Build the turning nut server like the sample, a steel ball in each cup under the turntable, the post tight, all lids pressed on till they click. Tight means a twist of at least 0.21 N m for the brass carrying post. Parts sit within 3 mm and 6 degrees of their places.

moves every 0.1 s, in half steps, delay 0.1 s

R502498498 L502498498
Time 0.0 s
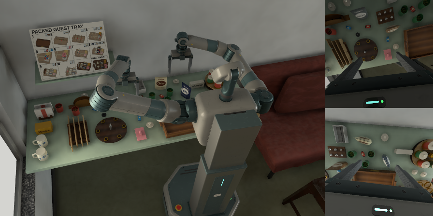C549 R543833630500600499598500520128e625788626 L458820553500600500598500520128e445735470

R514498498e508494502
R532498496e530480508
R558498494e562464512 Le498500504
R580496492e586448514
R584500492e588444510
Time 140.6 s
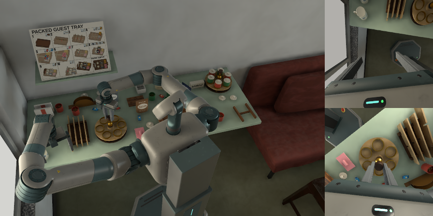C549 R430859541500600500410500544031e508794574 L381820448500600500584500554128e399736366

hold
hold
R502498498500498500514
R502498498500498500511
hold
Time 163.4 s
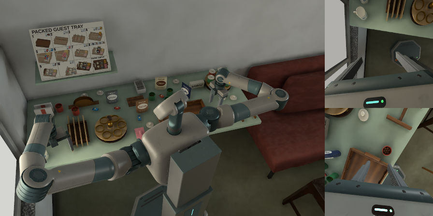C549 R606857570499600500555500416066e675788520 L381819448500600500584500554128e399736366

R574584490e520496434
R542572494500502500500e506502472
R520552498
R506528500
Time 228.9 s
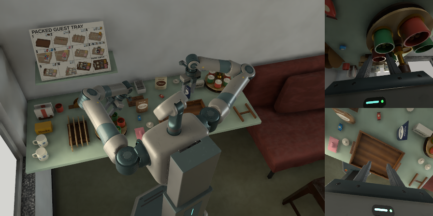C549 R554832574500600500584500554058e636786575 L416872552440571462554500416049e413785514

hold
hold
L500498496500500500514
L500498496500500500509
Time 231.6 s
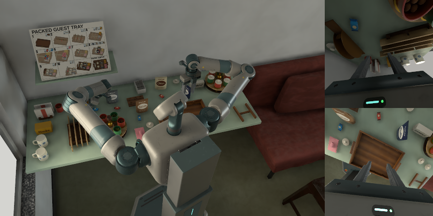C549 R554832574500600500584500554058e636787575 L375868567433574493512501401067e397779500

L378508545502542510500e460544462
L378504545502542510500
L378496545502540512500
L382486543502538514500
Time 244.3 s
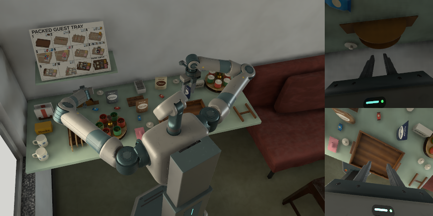C549 R554832574500600500584500554058e636787575 L372870615473562574406500467034e388786491

L494522514486500494500e550494554
L498518508490498496500e530514534
L500512502
hold
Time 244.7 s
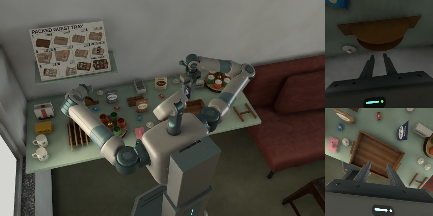C549 R554832574500600500584500554058e636787575 L371875619476570567406500467034e396784500

hold
hold
hold
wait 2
L502498494
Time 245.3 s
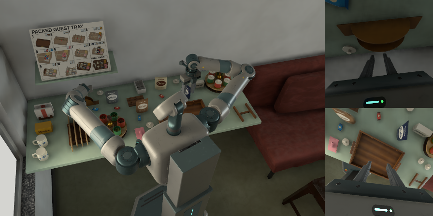C549 R554832574500600500584500554058e636787575 L371876619476570567406500466034e397785500

hold
hold
hold
L500510496496500498500
L500522498494500498500e504538508
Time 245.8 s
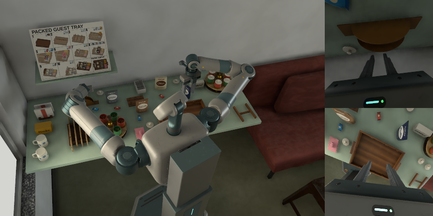C549 R554832574500600500584500554058e636787575 L371876618476571567406500466034e397785500

L500532498492500496500
L500532498492500496500
L500530496
L502524496496500498500e502544500
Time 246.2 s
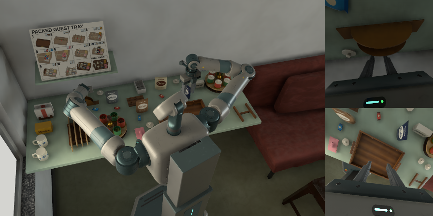C549 R554832574500600500584500554058e636787575 L371881619477574564406500466034e397790501

L502516496e500538500
L500508496498500500500e498534496
Le500522498
hold
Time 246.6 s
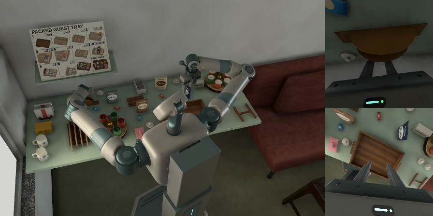C549 R554832574500600500584500554058e636786575 L371884619478575562406500466034e397795501

hold
hold
L500498496500500500474
hold
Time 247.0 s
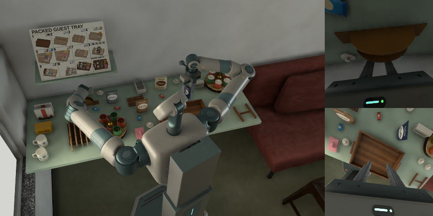C549 R554832574500600500584500554058e636787575 L371884619478575562406500466034e396796500

hold
hold
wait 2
L502484496504500500500
L502470496506500502500e488494488
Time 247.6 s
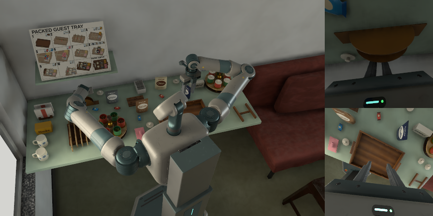C549 R554832574500600500584500554058e636787575 L371884619478575562406500466016e396796500

Re496504504 L504454496510500504500e476492476
L504448492512500504500e470496468
L504442486518500506500e464486458
L506440478522500508500e456492444
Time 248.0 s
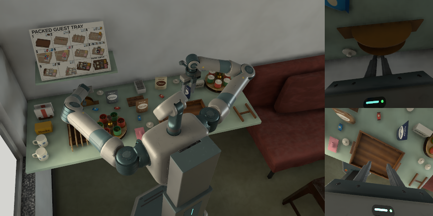C549 R554832574500600500584500554058e636787575 L372877618476571566406500466016e391793495

L510442472528500510500e448514430
L514442468534502512500e444544420
L514442464536502512500e446566414
L514438458538502514500e452572412
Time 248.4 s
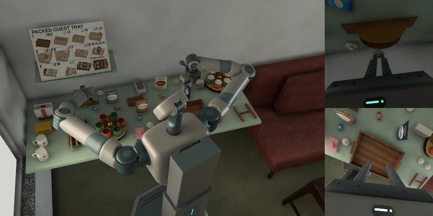C549 R554832574500600500584500554058e636786575 L373868614473559576406500466016e384795486

L516442450532500510500e460554420
L520448442522500508500e466528426
L524462432506500502500
L530474422490500496500
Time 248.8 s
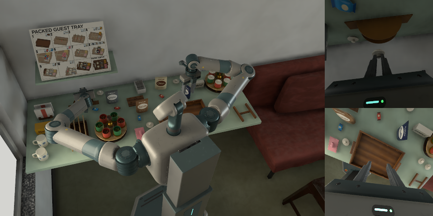C549 R554832574500600500584500554058e636787575 L376859606470544584406500466016e376803471

L534478412476502490500
L539482400466502488500
L549484390464506488500
L561486384468510490500
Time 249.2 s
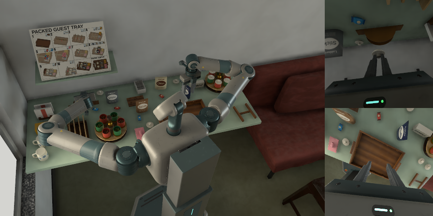C549 R554832574500600500584500554058e636787575 L381855591472555579406500467016e372795462

L571486382474514492500
L577486382478518494500
L581490382482520494500
L581492382484522494500
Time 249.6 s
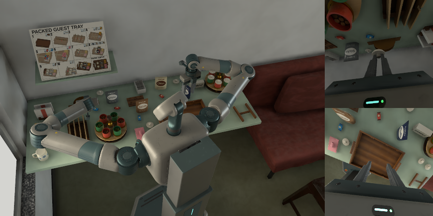C549 R554832574500600500584500554058e636787575 L393853572480567572403499474016e368784452

L577498384484522496500
L573502386486522496500
L567508392486522498500
L561516402488518498500e494492446
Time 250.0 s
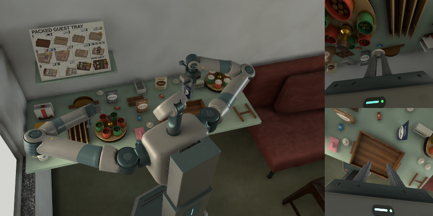C549 R554832574500600500584500554058e636787575 L407852550491573568401500488016e366780437

L548526422492514498500e498502464
L532534448
L518536472
L508532486498502500500
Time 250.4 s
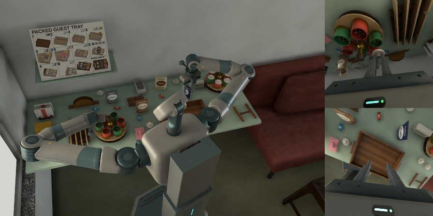C549 R554832574500600500584500554058e636787575 L413857540496575566400500494016e365782432

L502524494
hold
L500506498
hold
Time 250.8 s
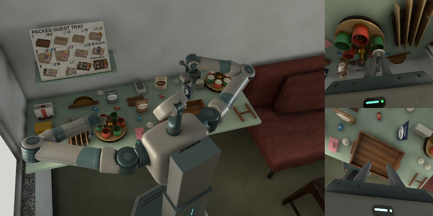C549 R554832574500600500584500554058e636787575 L413860539496575566400500494016e365784432

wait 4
L502498500
hold
L500498500
hold
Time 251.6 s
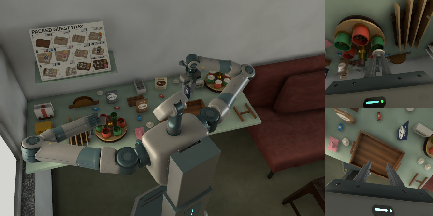C549 R554832574500600500584500554058e636787575 L413861540496575566400500494016e365784432

hold
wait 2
L502502494
L502506490
L502508486
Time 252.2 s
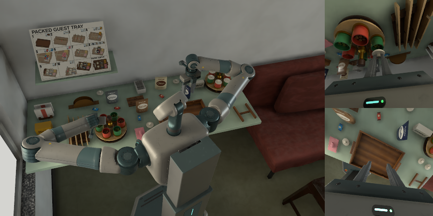C549 R554832574500600500584500554058e636787575 L413861539496575566400500494016e365784432

L502508486
L502508488
L502510492
L502512494
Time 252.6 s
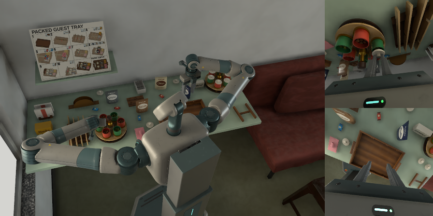C549 R554832574500600500584500554058e636787575 L413862538496575566400500494016e365785431

L502514496
L502514498
L500512498
L500512498
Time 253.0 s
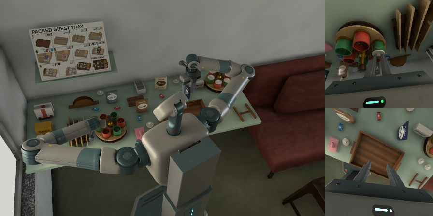C549 R554832574500600500584500554058e636787575 L413865537496575566400500494016e365787431

L500516498
L500522498
L500524498
L500500498500500500500
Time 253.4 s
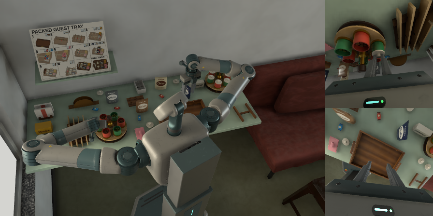C549 R554832573500600501584500554058e636787575 L413865538496574567400500494016e365788431

L500500498498500498500
hold
hold
L500500498498500500500
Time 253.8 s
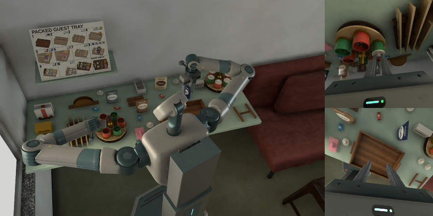C549 R554832574500600500584500554058e636787575 L413865538496575567400500494016e365788430

hold
L500500498498500500515
hold
L502500496
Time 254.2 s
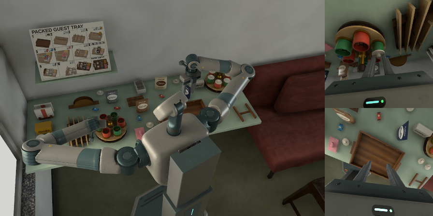C549 R554832574500600500584500554058e636787575 L413865538496575566400500494031e365787431

hold
hold
hold
hold
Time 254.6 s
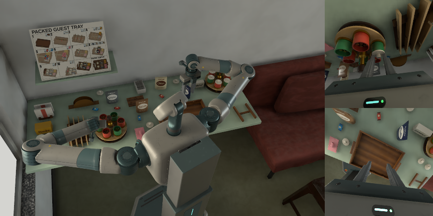C549 R554832574500600500584500554058e636787575 L413865537496575566400500494031e365787431

R510498516500502500500 L500478500
R522498540500506500500 L502452500498500500500
R540498574500510500500 L516420502496502502500
R555498598500514500500 L534402506492504504500
